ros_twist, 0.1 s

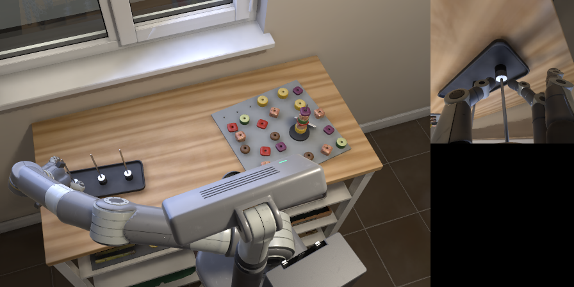R 655 405 898, 31 -36 -88, 87 49 11, 25, tips 0 -26 176, 30 100 175, 0 22 177, -30 95 176. Base. Camera -228 314 2266, 48 -26 -84, -48 -88 0

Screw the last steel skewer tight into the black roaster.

twist: {linear: {x: -0.003, y: -0.005, z: 0.187}, angular: {x: 0.00, y: 0.00, z: 0.00}}
gripper: {position: 0.052}
thumb: {thumb_x: 0.000, thumb_y: -0.038, thumb_z: 0.000}
index: {index_x: 0.000, index_y: 0.059, index_z: -0.039}
middle: {middle_x: 0.000, middle_y: 0.044, middle_z: -0.005}
ring: {ring_x: 0.000, ring_y: 0.070, ring_z: -0.040}
cmd_vel: {linear: {x: 0.000, y: 0.000}, angular: {z: 0.00}}
